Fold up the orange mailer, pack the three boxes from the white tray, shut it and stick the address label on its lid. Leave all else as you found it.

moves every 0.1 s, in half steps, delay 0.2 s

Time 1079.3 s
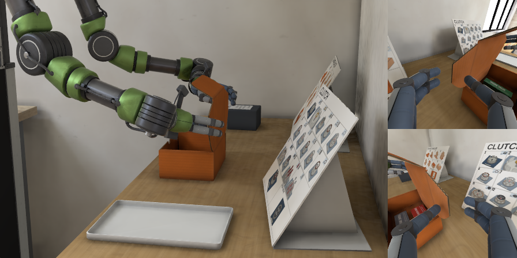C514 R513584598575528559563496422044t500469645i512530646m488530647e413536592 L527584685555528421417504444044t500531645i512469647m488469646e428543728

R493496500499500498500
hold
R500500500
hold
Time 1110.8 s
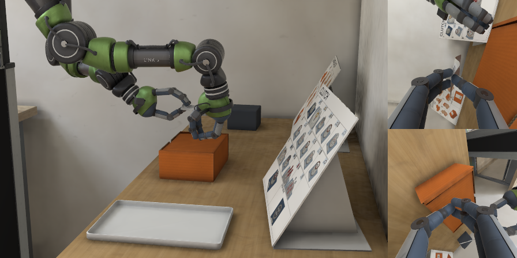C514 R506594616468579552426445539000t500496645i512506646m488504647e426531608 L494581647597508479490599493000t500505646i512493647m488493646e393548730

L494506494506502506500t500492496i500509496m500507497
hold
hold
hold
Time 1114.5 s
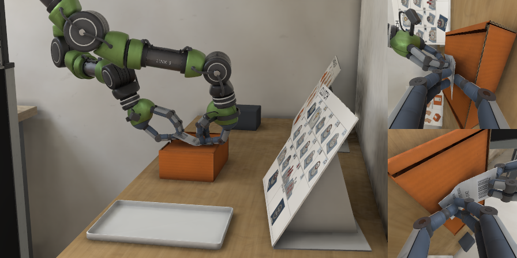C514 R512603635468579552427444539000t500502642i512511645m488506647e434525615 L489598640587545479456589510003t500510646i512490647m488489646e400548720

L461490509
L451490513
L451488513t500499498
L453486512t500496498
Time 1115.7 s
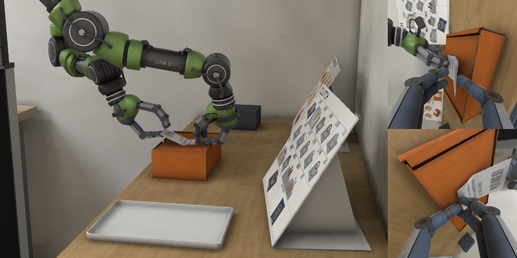C514 R511604635467578553427443538000t500505640i512521650m488510649e434525615 L479595643587545479456589510013t500515644i512485647m488485646e395548727

L489492502t500498500
L482486505
L476478506
L471476507t500497499
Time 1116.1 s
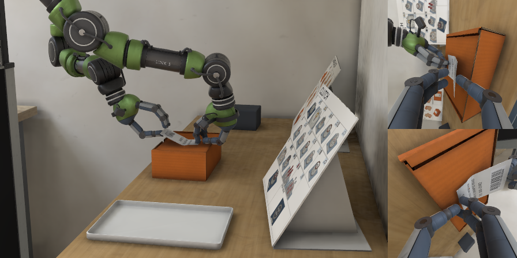C514 R511604635467578553427443538000t500506640i512521650m488510649e434525615 L478595643587545479456589510013t500516646i512485647m488485646e395548727

L477480505
L488490503
hold
Lt500501500
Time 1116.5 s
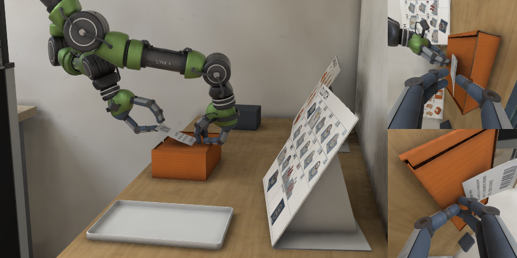C514 R511603635467578553427443539000t500505640i512519650m488509649e435525615 L475591644587545479456589510011t500513645i512485647m488485646e394548730

hold
hold
L500500500t500501500
Lt500501500
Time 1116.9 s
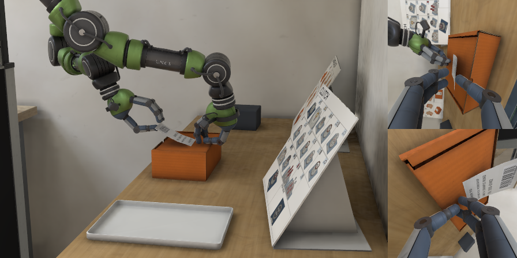C514 R511603635467578553427443539000t500505640i512519650m488509649e434525615 L475591644587545479456589510011t500514645i512485647m488485646e394548729

L500502500t500502500
L502502499t500502501
hold
hold
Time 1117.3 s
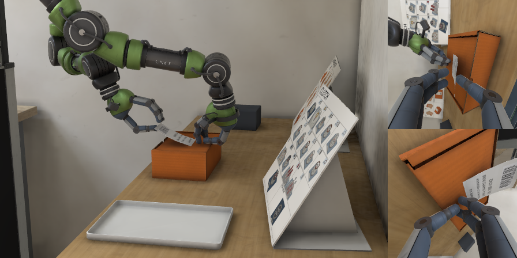C514 R511603635467578553427444539000t500505640i512519650m488509649e434525615 L475592644587545479456589510013t500515645i512485647m488485646e394548729

hold
hold
R494506499 Lt500494500i500505500m500504500
R494494499
R494476494 Lt500494500i500505500
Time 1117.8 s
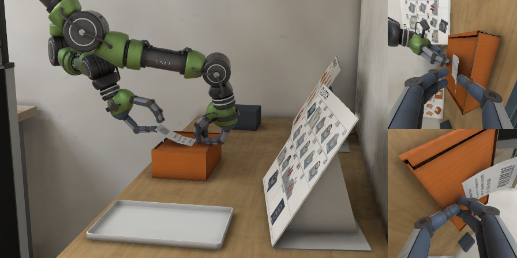C514 R511603635467578553427444539000t500505640i512519650m488509649e434525615 L475592644587545479456589510014t500517646i512485647m488485646e394548729

R491462487 Lt500494500i500505500m500504501
R476452463i500492497 Lt500494500i500505500m500504501
R458452439 Li500505500m500505500
R447464422500498500500t500500501 Lt500498499i500502499
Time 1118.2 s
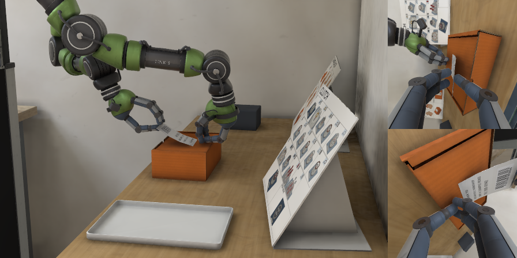C514 R511601635467579552427444539000t500501642i512508647m488505647e432527615 L476592644587545479456589510003t500510646i512490647m488489647e394548729

R450478420t500501500i500495498m500494497 L496498501501500497500t500496497i500503498m500503498
R465490439i500494498 L497492502498500487500t500493496i500505497m500505497
R478496462i500495498 L499484503495498474500t500492496
Rt500496502i500498499m500497498 L504478502492498465500i500506498
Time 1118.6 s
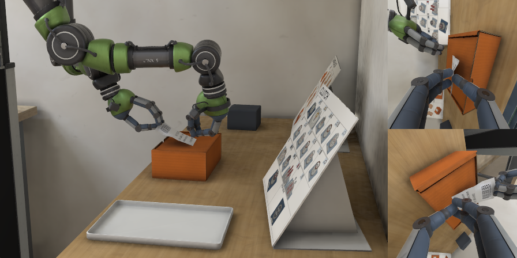C514 R503594622468579552426445539000t500501643i512508647m488505647e422534610 L475591644587545479457590511000t500507645i512493647m488492647e394548730

L510476501489500462500
Rm500498499 L521480496490500466500
L532484491493500474500
Rt500497501 L540492488496500483500t500492497m500505498
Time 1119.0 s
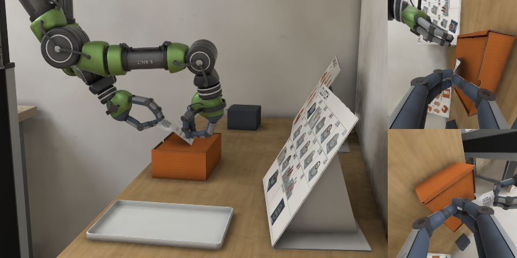C514 R502594619467579552426444538000t500500643i512508647m488505647e421534609 L476588644594527478474596506000t500506645i512493646m488493646e393547733

L541496490i500506497
L533500493
L523502495
hold
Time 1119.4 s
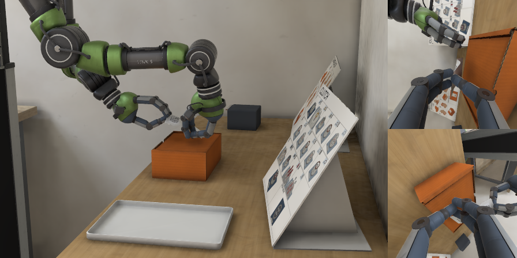C514 R502594619467579552426444538000t500499643i512508647m488505647e421534609 L483586642596517478483598504000t500506645i512493646m488493646e394548730

L503500501
hold
hold
Rt500497501
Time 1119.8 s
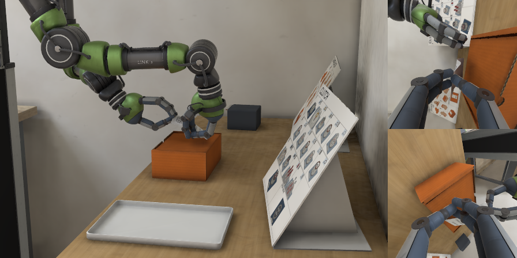C514 R502594619467579552426444538000t500499643i512507647m488505647e421534609 L485587641596517478483599504000t500505645i512494646m488493646e394548728

Rm500499499
R498500501 L497498502
Ri500498499
R499500503m500499499
hold
Ri500498499
hold
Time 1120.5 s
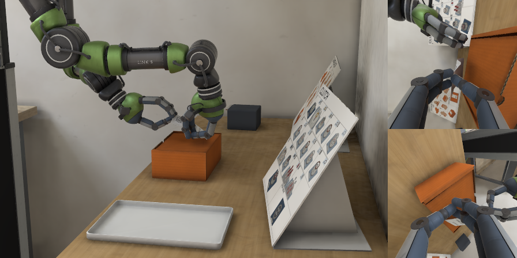C514 R502594619467579552426444538000t500499642i512507646m488504647e421534609 L485586641596517478483598504000t500505645i512494646m488493646e394548729

hold
R499496506 L497508502500506500500
R502494511t500497501 L495518503500512500500
R507494522 L496526505501518502500
R512496533 L496526505501518504500
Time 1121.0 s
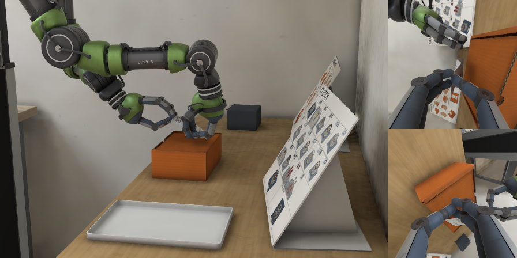C514 R502594619467579552426444538000t500498642i512507646m488504647e422534609 L485588642595517476483598505000t500505645i512494646m488493646e394548730

R515502545 L495528503502512511500
R518508553 L492528503505506516500
R518512557 L489528502508502523500
R518514560 L489526502509502525500
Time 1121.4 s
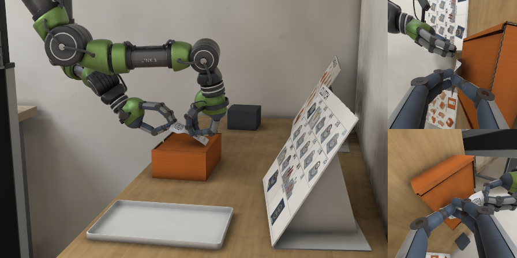C514 R505594626467579552426444538000t500497642i512507646m488504647e424533611 L484592642592522468479598507000t500505645i512494646m488493646e393548731

R514516555 L491524501510500527500
R510516548 L492520503508500523500t500493496m500505498
R504512531 L494512502506500517500
R501504516 Lt500496498i500503499m500503499
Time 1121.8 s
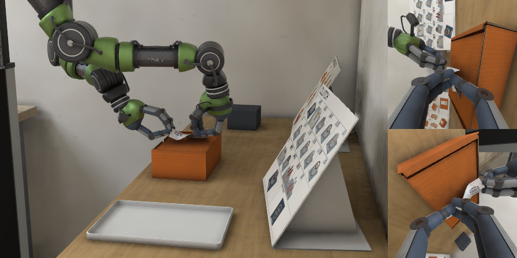C514 R507597635467579552426444538000t500497643i512507646m488504647e427531615 L483597642588537470465593512000t500503644i512495645m488494645e394548729

Lt500498499m500502499
Lt500499500i500501500m500501500
hold
Lt500499500
